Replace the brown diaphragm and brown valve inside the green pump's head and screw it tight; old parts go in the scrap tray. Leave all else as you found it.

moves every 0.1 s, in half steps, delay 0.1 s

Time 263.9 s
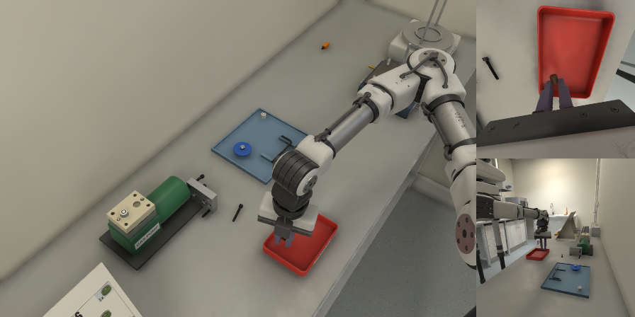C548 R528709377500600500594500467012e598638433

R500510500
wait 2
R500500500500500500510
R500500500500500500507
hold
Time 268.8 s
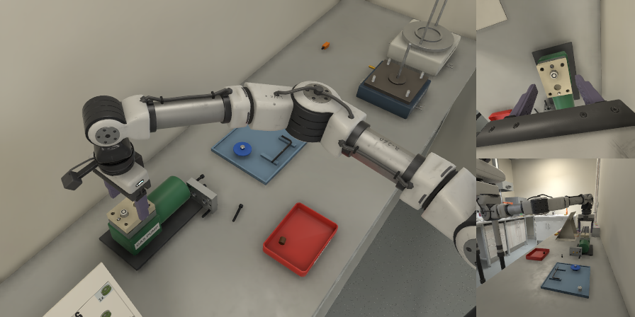C548 R448684383500600500422500563075e535636403

R502522499
hold
hold
R500500500500500500460
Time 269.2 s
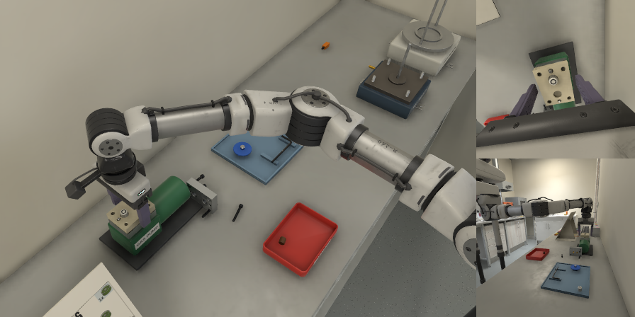C548 R448689383500600501422500563075e536639403

R500500500500500500460
R500500500500500500460
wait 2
R500500500500500500460
R500500500500500500490
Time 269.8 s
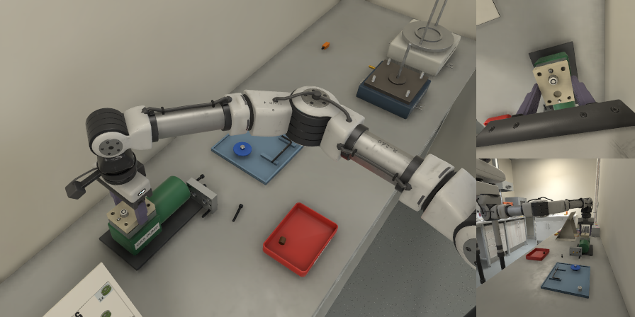C548 R448689383500600501422500563058e536639403

R500500500500500500490
R500500500500500500490
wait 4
R500496500
R500492500
R500486500
R500482500
R500478500
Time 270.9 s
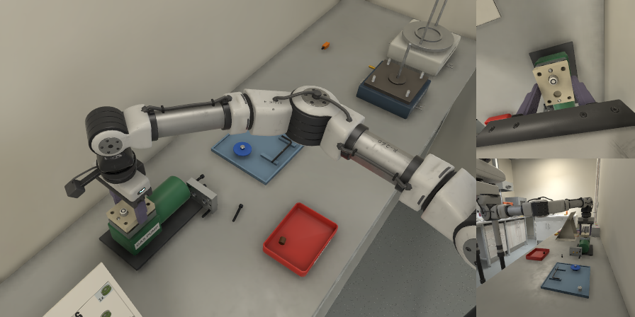C548 R448688383500600501422500563058e536638403

R500474500
R500470500e500478497
R503470497
R522474482
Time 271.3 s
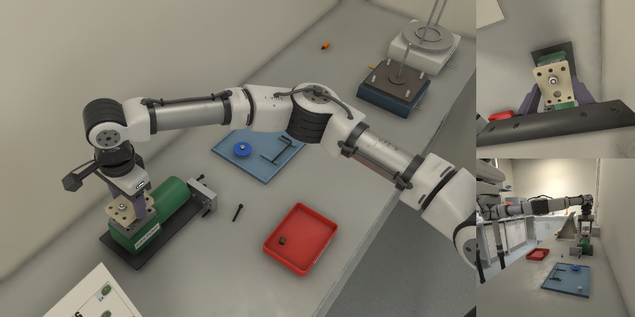C548 R448683383500600501422500563058e536636403

R548478464
R573486447e540496540
R586494438499498498500e544500542
R593504431e540506537
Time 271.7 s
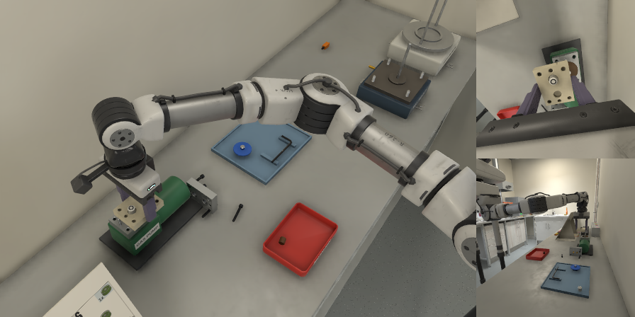C548 R456678376499600501422499563058e540634407

R590516433e535510531
R571548448e527526524
R548582467e521546519
R522608482497500500500e510556512
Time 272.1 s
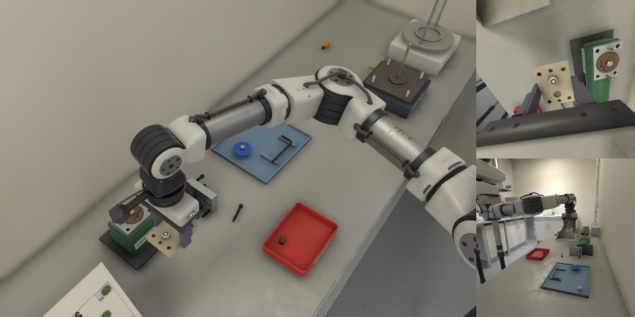C548 R473682364500600501422499562058e547636414

R508614494e507556505
R502604499e503554500
R502588499e502542499
R500560500e502528499
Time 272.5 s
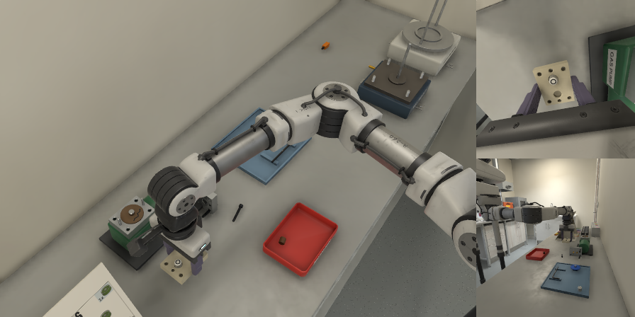C548 R476704362500600500422500562058e549647415

R500538500
hold
R500504500
hold
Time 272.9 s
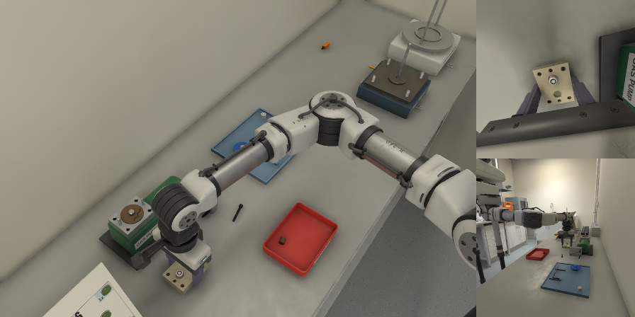C548 R476713362500600500422500562058e549651415

hold
R500502500500500500517
hold
hold
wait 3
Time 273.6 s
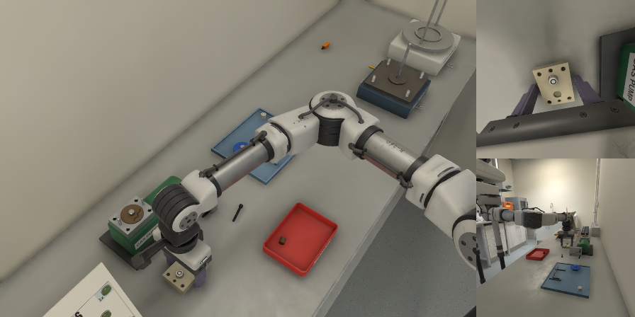C548 R476713362500600500422500562075e549651415

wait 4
R500498500
hold
R500496500
R500492500
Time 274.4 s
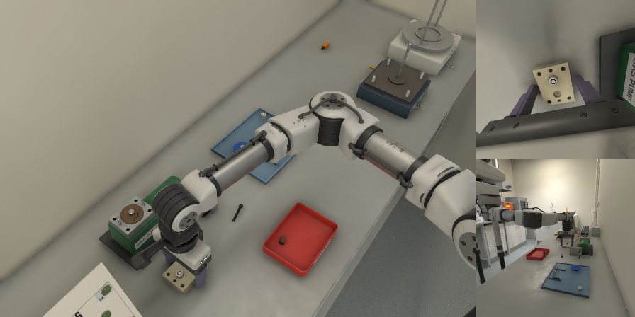C548 R476713362500600500422500562075e549651415

R500482500
R500466500
R500448500
R498432501
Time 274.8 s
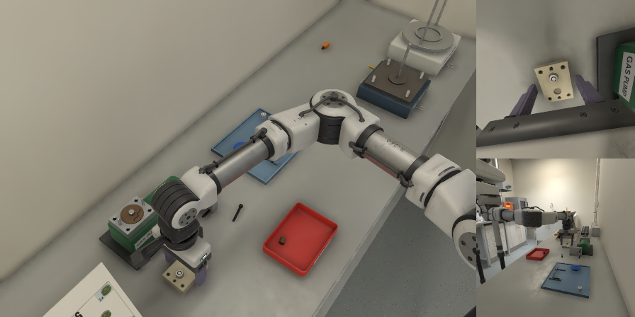C548 R476709361500600500422500562075e549650415

R498420501e496454501
R495406504
R484404513
R464412526
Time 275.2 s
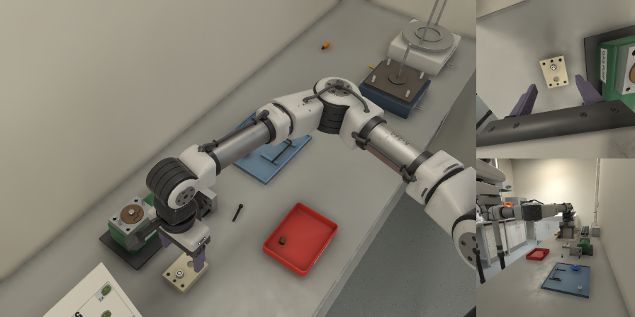C548 R476694362499600500422500562075e549642415

R443436541
R429462552e472472474
R420484559
R415496563
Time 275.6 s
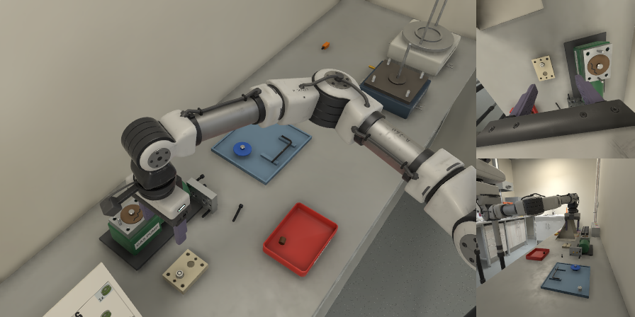C548 R466680369500600499422500562075e545635412

R423506557
R436512549
R457512532
R480508516
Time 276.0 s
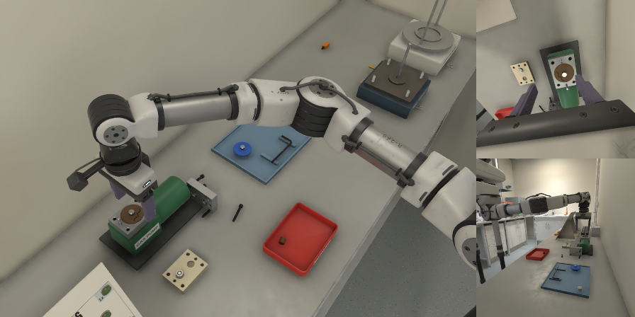C548 R451680380500600499422501562075e537635404

hold
hold
hold
hold
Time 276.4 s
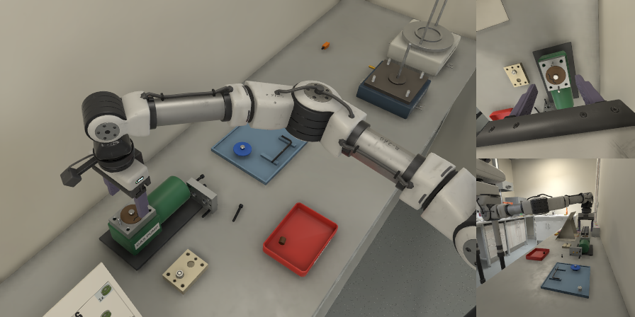C548 R448680382500600500422500562075e536635403

hold
hold
R499520498499500498460e499500498
R497540500500500497460e497510497
R497546500502500499460
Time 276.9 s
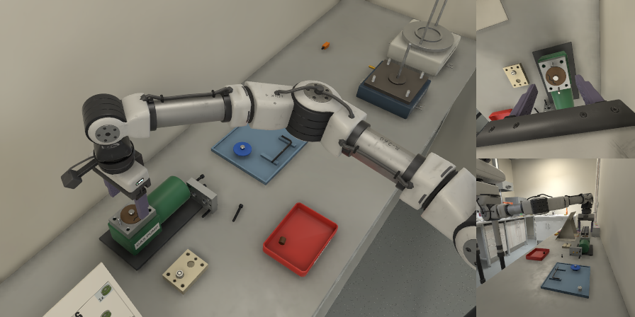C548 R448683382500600500422500562075e536635403

R499538498500500500500
R502522499500500500460
R500508500500500500471
hold
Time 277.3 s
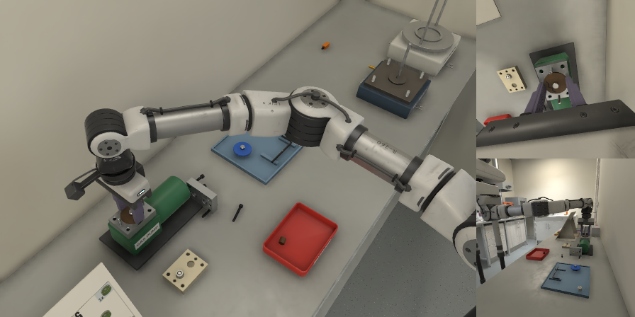C548 R448689382501600500422501562035e535639403

R500500500
hold
hold
hold
R500500500500500500476
